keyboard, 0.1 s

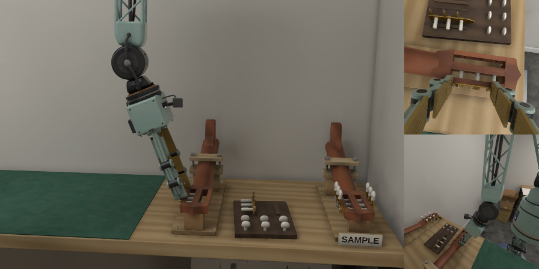R -54 415 1358, 37 93 -4, -10 0 -99, 74. Camera 513, 0 20 98, 100 -1 0

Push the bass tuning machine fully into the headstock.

> x10
